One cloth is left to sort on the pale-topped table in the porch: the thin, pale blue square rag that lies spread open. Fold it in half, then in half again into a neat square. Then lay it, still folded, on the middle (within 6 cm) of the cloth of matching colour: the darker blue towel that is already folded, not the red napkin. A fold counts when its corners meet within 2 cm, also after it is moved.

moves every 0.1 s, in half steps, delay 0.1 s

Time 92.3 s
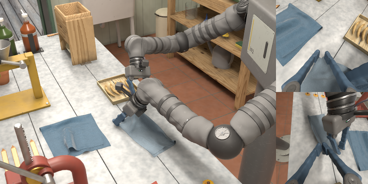C533 R498696516505576435414471459001e549672617 L474707511449579534555500583018e558657422

L497480499500524500500
L496484500500532500500
L496486500500536500500
L495490498500540500500
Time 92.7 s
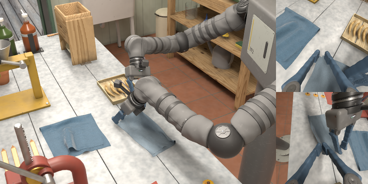C533 R498696516505576435414471459001e549672617 L474704511454579540566500575018e557654420

L495494498500542500500
L495496498500542500500
L496496500501532502500
hold
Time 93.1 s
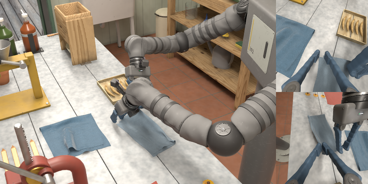C533 R498696516505576435414471459001e549672617 L473703511464579549581500559018e556652420

hold
hold
hold
hold
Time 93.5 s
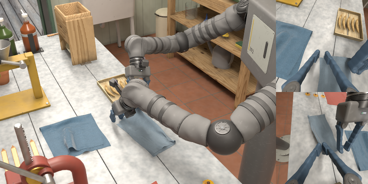C533 R498696516505576435414471459001e549672617 L473703511466579552584500554018e556652420

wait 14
L492512507498500501500
L486522512497500504500
L486530512
L492528507
